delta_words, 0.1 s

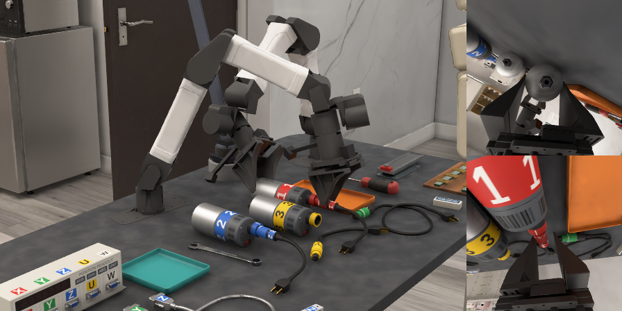R 207 613 1639, 23 95 -22, 64 2 77, 33. L 61 626 1738, 49 55 -68, 61 33 72, 65. Camera 661, 0 30 95, 100 1 0

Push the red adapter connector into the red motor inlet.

R right 1 up 4 near 3 tipaway 8 tipright 6 L close 10
